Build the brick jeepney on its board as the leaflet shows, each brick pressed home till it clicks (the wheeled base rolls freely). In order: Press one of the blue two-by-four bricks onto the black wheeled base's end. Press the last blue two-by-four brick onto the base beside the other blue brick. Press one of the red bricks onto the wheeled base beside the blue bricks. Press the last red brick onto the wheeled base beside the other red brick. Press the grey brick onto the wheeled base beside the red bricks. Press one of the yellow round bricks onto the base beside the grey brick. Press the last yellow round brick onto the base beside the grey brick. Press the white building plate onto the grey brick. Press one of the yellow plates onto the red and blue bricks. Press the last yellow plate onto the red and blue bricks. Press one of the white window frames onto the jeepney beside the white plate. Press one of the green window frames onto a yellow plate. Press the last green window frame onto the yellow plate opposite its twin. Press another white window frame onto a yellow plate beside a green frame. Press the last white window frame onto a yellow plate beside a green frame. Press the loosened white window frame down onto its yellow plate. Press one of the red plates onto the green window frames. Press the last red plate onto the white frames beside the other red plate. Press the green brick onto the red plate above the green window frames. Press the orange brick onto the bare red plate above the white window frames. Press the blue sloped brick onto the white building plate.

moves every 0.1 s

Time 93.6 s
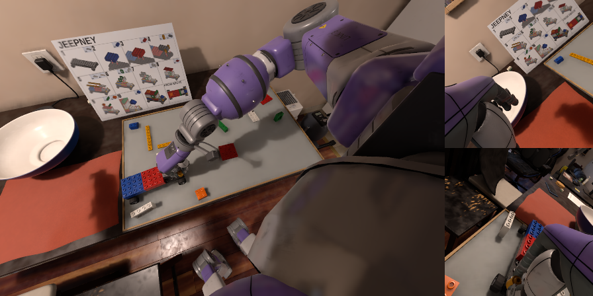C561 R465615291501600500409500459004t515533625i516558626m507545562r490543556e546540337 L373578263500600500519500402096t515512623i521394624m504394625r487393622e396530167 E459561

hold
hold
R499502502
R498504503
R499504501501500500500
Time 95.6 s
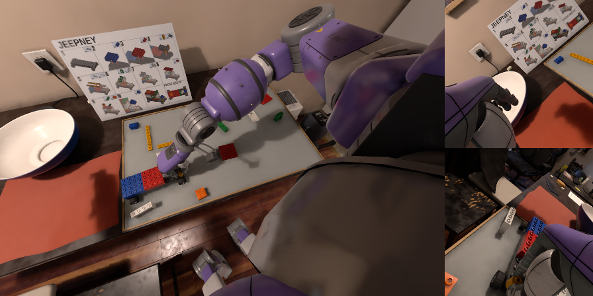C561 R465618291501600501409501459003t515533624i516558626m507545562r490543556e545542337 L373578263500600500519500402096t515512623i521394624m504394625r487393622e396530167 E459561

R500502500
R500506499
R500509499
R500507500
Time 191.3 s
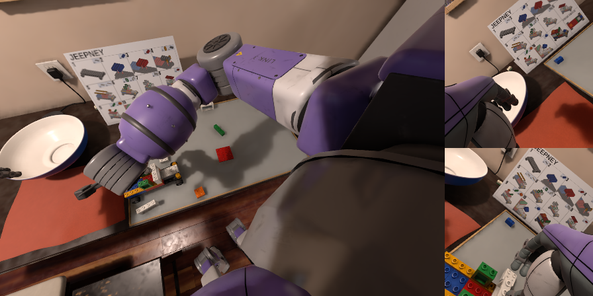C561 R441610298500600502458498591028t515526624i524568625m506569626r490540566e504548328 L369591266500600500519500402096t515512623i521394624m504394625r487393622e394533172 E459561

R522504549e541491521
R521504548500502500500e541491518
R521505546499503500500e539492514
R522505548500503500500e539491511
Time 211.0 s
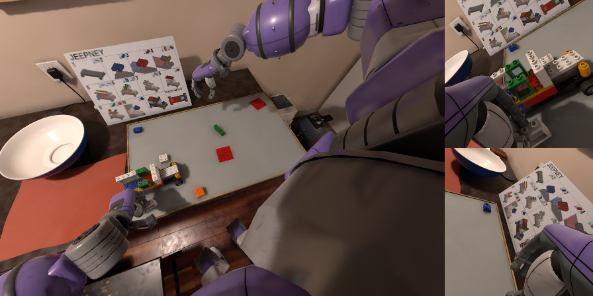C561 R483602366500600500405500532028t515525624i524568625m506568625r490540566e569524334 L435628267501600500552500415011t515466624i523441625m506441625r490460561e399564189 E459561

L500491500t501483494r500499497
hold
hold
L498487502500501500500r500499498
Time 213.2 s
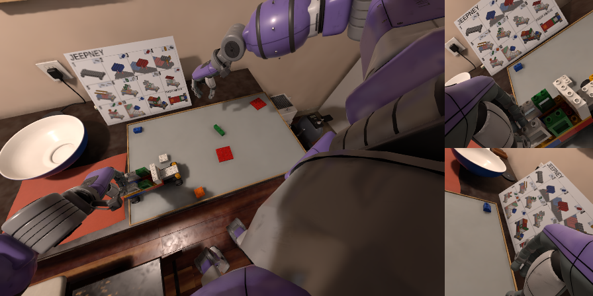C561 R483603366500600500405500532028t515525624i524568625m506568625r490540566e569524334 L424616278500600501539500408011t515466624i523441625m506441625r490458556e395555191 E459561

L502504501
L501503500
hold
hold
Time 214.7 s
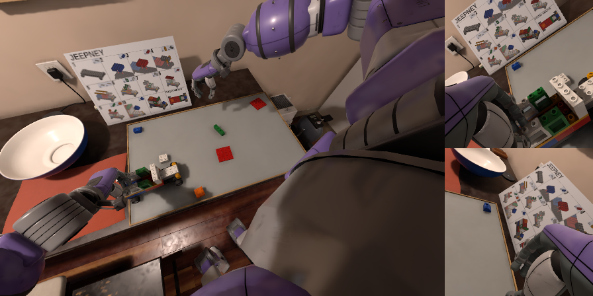C561 R483603366500600500405500532028t515525624i524568625m506568625r490540566e569524334 L424618279500600501539500408010t515466624i523441625m506441625r490458556e395556192 E459561

L500501499
L499501501
L499502501
L500502500
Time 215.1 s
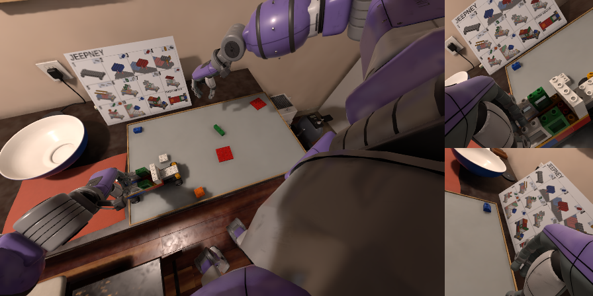C561 R483603366500600500405500532028t515525624i524568625m506568625r490540566e569524334 L424619279500600501539501408010t515466624i523441625m506441625r490458556e395556192 E459561

hold
Lt500484494i499509497r500499500
L500502500
hold
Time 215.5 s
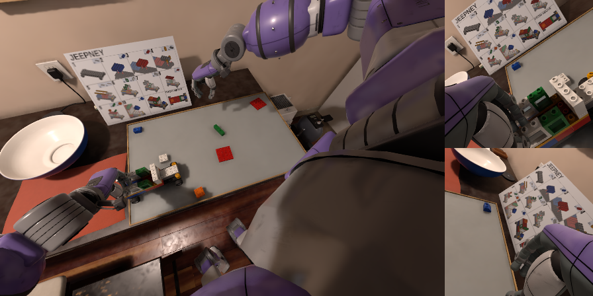C561 R483603366500600500405500532028t515525624i524568625m506568625r490540566e569524334 L424619279500600501539501408010t515466624i524441625m506441625r490457556e395557191 E459561

Lt501480493i498510497m500509496
L500504499t502472489i498514495m500513494
L500506499t502471487i498515494m499514493e499499500
L499509499i497515494
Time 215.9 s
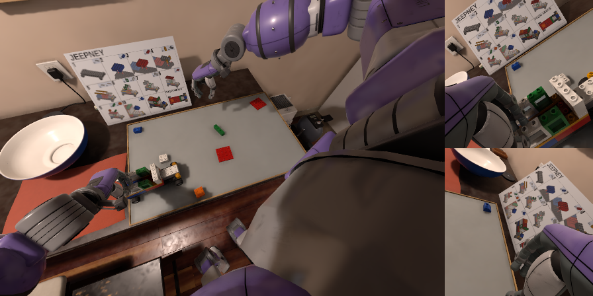C561 R483603366500600500405500532028t515525624i524568625m506568625r490540566e569524334 L424619279500600501539501408010t515466624i525441625m506441625r490457556e395556192 E459561

L499510499
L500508499
hold
L499504499
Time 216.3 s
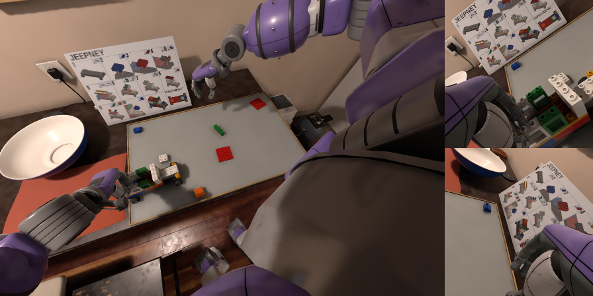C561 R483603366500600500405500532028t515525624i524568625m506568625r490540566e569524334 L424620279500600501539501408009t514466623i523441625m505441625r490457556e395557192 E459561

L499501499
L499501499500500500500
hold
L500501499
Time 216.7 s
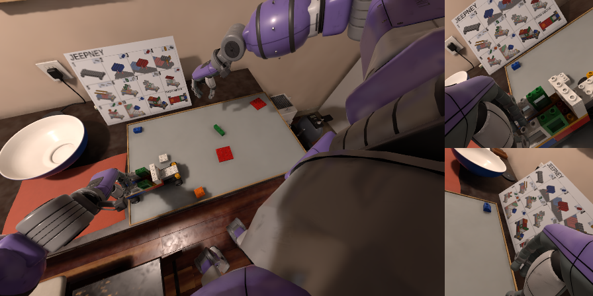C561 R483602366500600500405500532028t515525624i524568625m506568625r490540566e569524334 L424620279500600501539501408010t514466624i523441625m505441625r490457556e395556192 E459561

hold
Lt503478492i499512496m500511496
L500501500t501492498i500504499m500504499
L500500500t500501500i500499500m500499500
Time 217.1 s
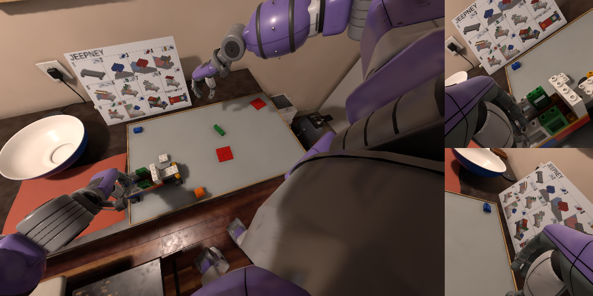C561 R483602366500600500405500532028t515525624i524568625m506568625r490540566e569524334 L424619279500600501539501408011t514467624i524441626m505441625r490457556e395556191 E459561

Li499499500
Lt500501500i499498500m500498500
Lt500502500i499498500m500498500
Lt500505500i500494500m500494500r500501501
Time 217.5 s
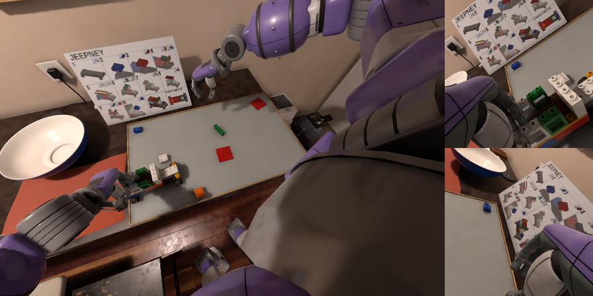C561 R483602366500600500405500532028t515525624i524568625m506568625r490540566e569524334 L424620279500600501539501408016t514469624i523438626m505438625r490457556e395556192 E459561

Lt500507500i501494500m501494500r500501505
L500499500501500500500t501505500m501495500r500503506
L500496500r500502507
L500491500r500501505
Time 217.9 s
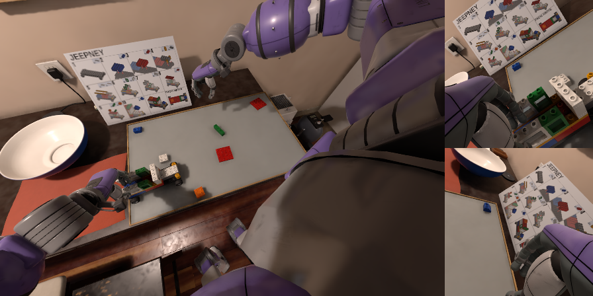C561 R483602366500600500405500532028t515525624i524568625m506568625r490540566e569524334 L424618279500600502539502408027t515475624i524432626m506432625r490460563e395556191 E459561

L500485501
L500483500r500500502
L500488500
hold
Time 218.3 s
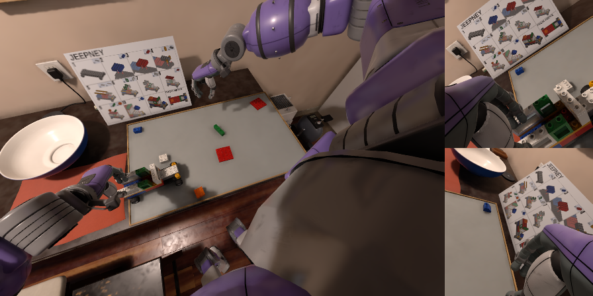C561 R483602366500600500405500532028t515525624i524568625m506568625r490540566e569524334 L424613279500600502539502408028t515475624i524432626m506432625r490460566e394554191 E459561

hold
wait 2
L500500500499500500500
L500500500498500500500
hold
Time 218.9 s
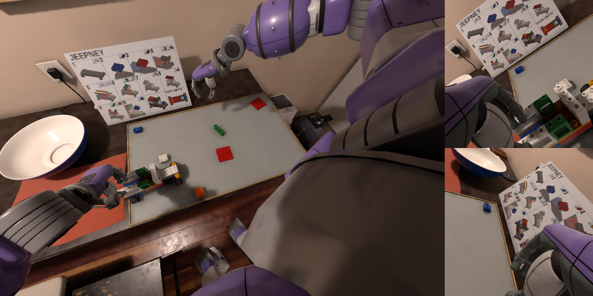C561 R483603366500600500405500532028t515525624i524568625m506568625r490540566e569524334 L424613279500600500539500408028t515475624i524432626m506432625r490460566e394554192 E459561

hold
L497503499t500498501i500504500m500503500
L495505498t500496501i500506500m500505500
L496504498t500496500i500506500m500505500
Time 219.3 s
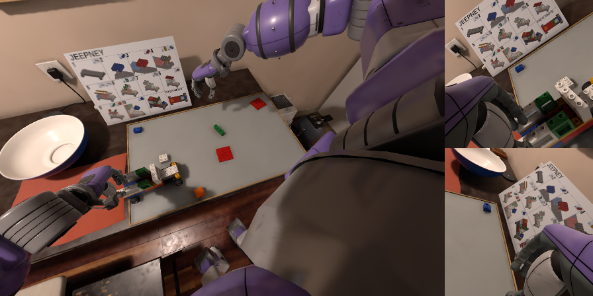C561 R483603366500600500405500532028t515525624i524568625m506568625r490540566e569524334 L423614278500600500539500408021t515472625i524437626m506436625r490460566e394554191 E459561

Lt500494500i500507500m500505500
Lt500494500i500506500m500505500
Lt500495500i500507500m500505500
Lt500495500i500507500m500505500
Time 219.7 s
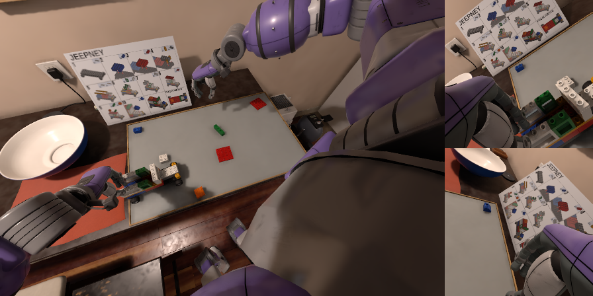C561 R483603366500600500405500532028t515525624i524568625m506568625r490540566e569524334 L423614278500600500539500408008t515466625i524444626m506442625r490460566e394554190 E459561

Lt500494500i500506500m500505500
L500502500i500504499m500505500
L500505500t500494500m500505500
L500508500t500497499i499502499m500501499
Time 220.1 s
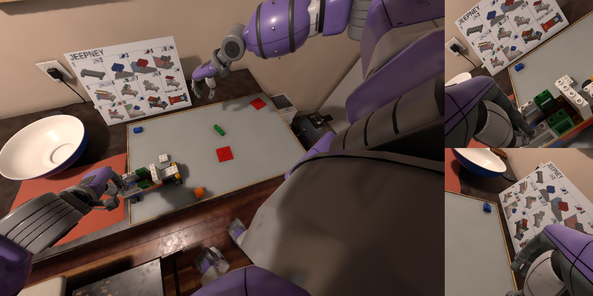C561 R483603366500600500405500532028t515525624i524568625m506568625r490540566e569524334 L423616278500600500539500408000t515460625i524449625m506448626r490460566e394554190 E459561

L500510500t501488496i498505498m500505497r500500498
L500511499t502479491i497510496m500508496r500500497
L500512498499500500500t503473487i496513494m499511495
L499512498i496514494r500500497
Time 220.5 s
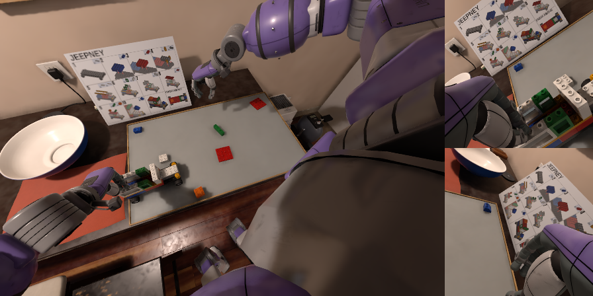C561 R483603366499600500405500532028t515525624i524568625m506568625r490540566e569524335 L423617279500600501538501408000t513457623i520450625m504453622r490460563e394555191 E459561

Li497516493r500500497
Lm502507497
Lm502506497r500499497
hold
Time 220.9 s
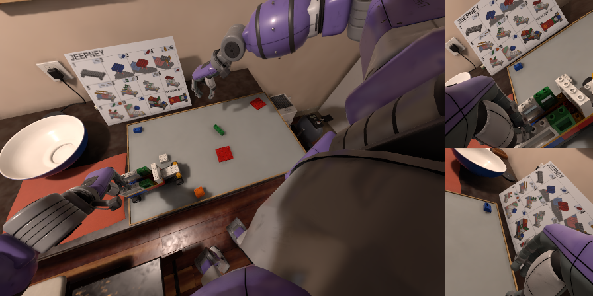C561 R483603366500600500405500532028t515525624i524568625m506568625r490540566e569524335 L423617279500600501539501408000t518457623i526450626m506456621r490459559e394555191 E459561

Lr500499497
L499509499i493516493r500499497
L499502499e498497502
L499493499
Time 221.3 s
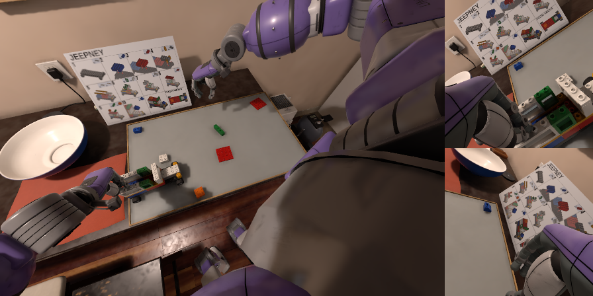C561 R483602366500600500405500532028t515525624i524568625m506568625r490540566e569524334 L423616278500600500539500408000t517456623i527450626m505458620r490458556e394554191 E459561

L499482500
L500478500
L501488499t502480490i495508495m500502499r500499500
hold
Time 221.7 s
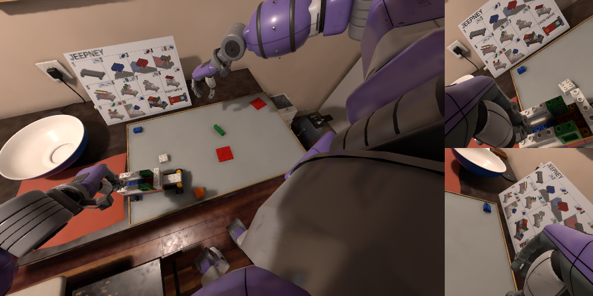C561 R483602366500600500405500532028t515525624i524568625m506568625r490540566e570524334 L423610278500600500539500408000t516453622i526451625m506456620r490457556e393551191 E459561

Lt502481491
Lt502479489i494512494m499504498
hold
hold
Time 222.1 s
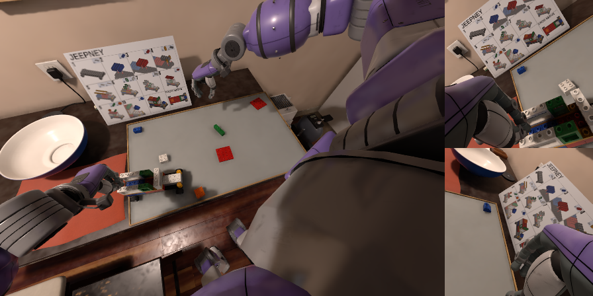C561 R483602366500600500405500532028t515525624i524568625m506568625r490540566e570524334 L423610278500600500539500408000t515451622i524449625m505457620r490457556e393551191 E459561

Lt502486494i497511496m501501501r500499498
Lt500495498i499507498m501497503
L501501501499503500500t500498498i499504498m500495503r500500499
L502501502498509498500t498508500i500496500m500488504r500502504
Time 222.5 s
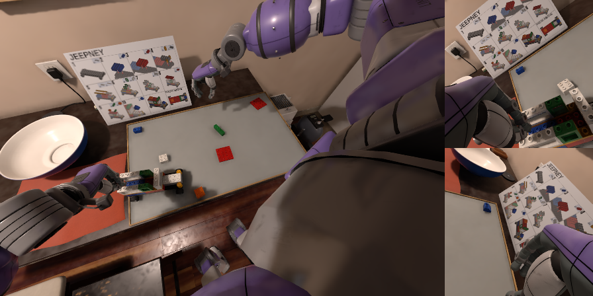C561 R483602366500600500405500532028t515525624i524568625m506568625r490540566e570524334 L424610278501600499533498406000t516453621i525447626m505454621r490457555e393551191 E459561

L503501503497514497500t498519501i501486501m500482504r501505507
L502501503497516496500t498524502i502485501m500477505r500502507
L502501502498513497500i500487500r500501506
L501501501499507498500t500508501m501492501r500500505
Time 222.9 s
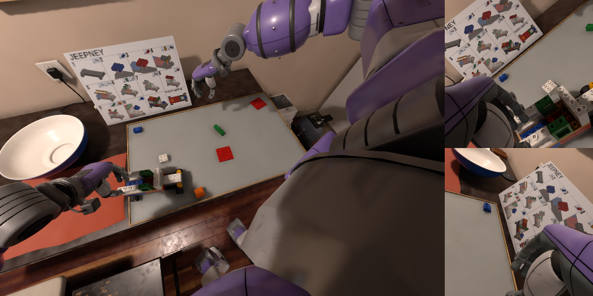C561 R483602366500600500405500532028t515525624i524568625m506568625r490540566e570524334 L425610279504600495516494401028t514475623i526432626m505432626r490460563e392548191 E459561

Li498497500m501498500r500500504
Li499500500
L500500500500500500500
Lt501499500i499501499m500500499
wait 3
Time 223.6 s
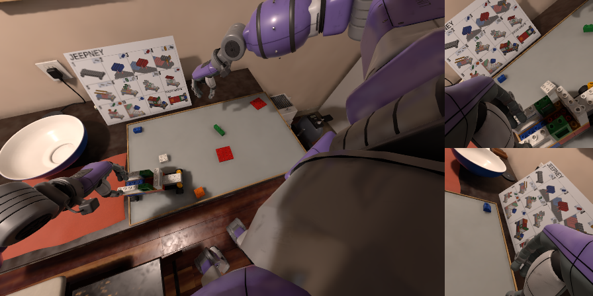C561 R483602366500600500405500532028t515525624i524568625m506568625r490540566e570524334 L425610279505600495516494401028t515475624i524432625m506432625r490460566e392548191 E459561

L500507499500500501500
L500514499
L500515499
L501512499e501502502
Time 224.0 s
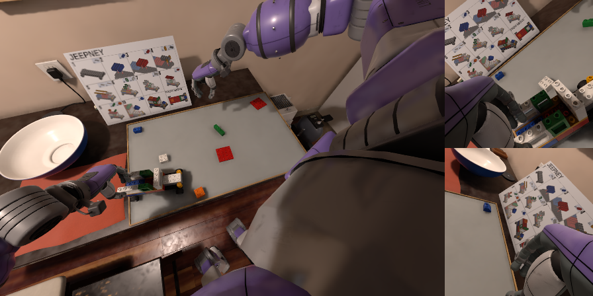C561 R483602366500600500405500532028t515525624i524568625m506568625r490540566e570524334 L425615279504600495516494401028t515475624i524432625m506432625r490460566e393550191 E459561

L500510499
L500507500
L501504500
hold
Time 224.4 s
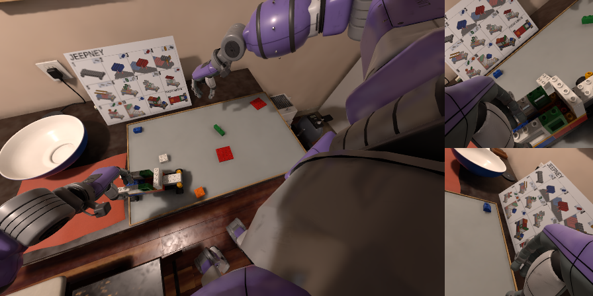C561 R483602366500600500405500532028t515525624i524568625m506568625r490540566e569524334 L425618279504600495516494401028t515475624i524432625m506432625r490460566e393551191 E459561

hold
Lt500499500i500502500m500502500
Lt500496500i500505500m500504500
Lm500504500
Lt500497500i500505500m500504500
Lt500497500i500505500m500504500
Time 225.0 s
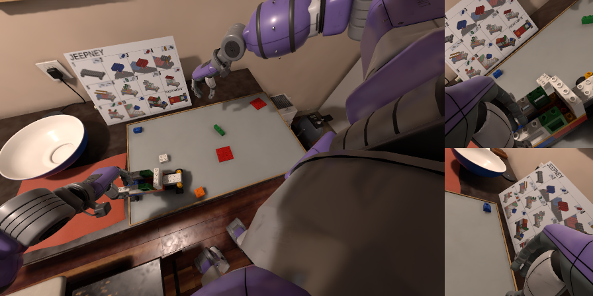C561 R483602366500600500405500532028t515525624i524568625m506568625r490540566e569524334 L425618279504600495516494401020t515471624i524437625m506436625r490460566e393551191 E459561

Lt500497500i500505500m500504500
Lt500497500i500499500m500505500
Lt500497500i500498499m500505500
Lt500497501i500498500m501500500
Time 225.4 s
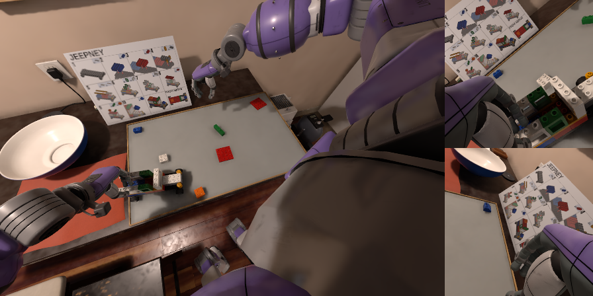C561 R483602366500600500405500532028t515525624i524568625m506568625r490540566e569524334 L425618279504600495516494401014t515468624i524438625m506440626r490460566e393551191 E459561

Lt500497500m500499500
Lt500498499i500501500m500503499
Lt500492497i499505498m499507497r500500497
Lt501487495i499508497m499510496
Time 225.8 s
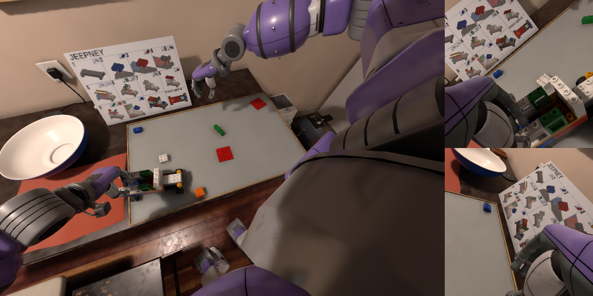C561 R483602366500600500405500532028t515525624i524568625m506568625r490540566e569524334 L425618279504600495516494401011t516466624i524439625m506440626r490460566e393551191 E459561

Lt501486495r500500497
L500501499500500501500t501492498i500503500m500507498r500500497
L500502498503499502500t500497499i500500501m500505498r500500497
L502502497505498503500r500500497
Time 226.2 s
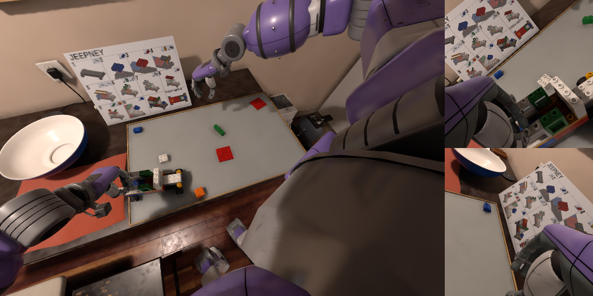C561 R483602366500600500405500532028t515525624i524568625m506568625r490540566e569524334 L425618279502600497516497401004t516461622i523442624m506442625r490460561e393551191 E459561

L502499496504499503500t500501500i500498500m500503499r500499498
L501497498
L500498499t500499500i500501500m500504499r500499501
Lt500498500
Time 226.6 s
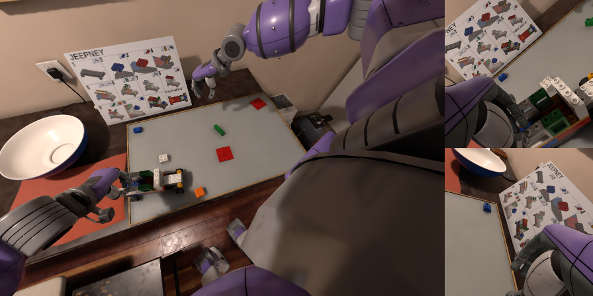C561 R483602366500600500405500532028t515525624i524568625m506568625r490540566e569524334 L425617278500600500517500401004t516461622i523441624m506444625r490459560e394552189 E459561

Lt500497500m500504499r500500501
Lt500496499i500502499m500504498r500500499
Lt501495498r500499498
Lt501500500i500499500m500502499r500499497
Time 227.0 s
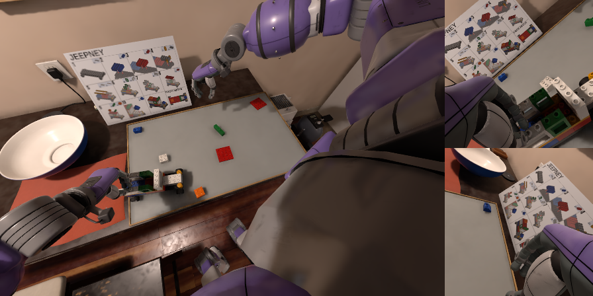C561 R483602366500600500405500532028t515525624i524568625m506568625r490540566e569524334 L425617278500600500517500401000t515459622i523444624m506444625r490458559e394552189 E459561

Lt500501500
Lr500500498
hold
L500500501
